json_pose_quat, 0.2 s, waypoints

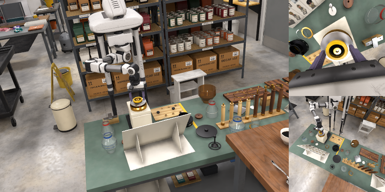R 729 -1 248, -1 0 -100, -26 -97 0, 76. Base. Camera 2274 -204 1117, -87 14 -48, 22 97 -12
{"arm": {"position": [0.729, -0.001, 0.248], "rotation": [0.000, 0.991, -0.132, -0.004], "gripper": 0.076}, "base": [0.000, 0.000, 0.000]}

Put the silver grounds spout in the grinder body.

{"arm": {"position": [0.728, -0.002, 0.260]}}
